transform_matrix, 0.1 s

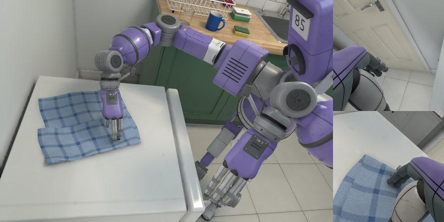R 487 -412 865, 0 -1 -100, 59 81 -1, 90, tips 15 -4 124, 24 100 125, 6 102 124, -10 40 66. L 531 -34 1069, 0 0 -100, -100 0 0, 96, tips 15 12 123, 21 -106 124, 4 -106 125, -13 -107 122. Camera 872 -68 1510, -64 -29 -71, -59 77 23
right matrix: -0.808 0.589 -0.003 0.487 0.589 0.808 -0.005 -0.412 -0.001 -0.006 -1.000 0.865; gripper: 0.090; thumb: 0.015 -0.004 0.124; index: 0.024 0.100 0.125; middle: 0.006 0.102 0.124; ring: -0.010 0.040 0.066
left matrix: 0.001 -1.000 0.000 0.531 -1.000 -0.001 0.000 -0.034 0.000 0.000 -1.000 1.069; gripper: 0.096; thumb: 0.015 0.012 0.123; index: 0.021 -0.106 0.124; middle: 0.004 -0.106 0.125; ring: -0.013 -0.107 0.122

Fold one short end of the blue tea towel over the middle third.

right matrix: -0.808 0.590 -0.005 0.485 0.590 0.808 -0.008 -0.415 -0.001 -0.009 -1.000 0.864; gripper: 0.095; thumb: 0.015 -0.008 0.124; index: 0.024 0.102 0.126; middle: 0.006 0.107 0.126
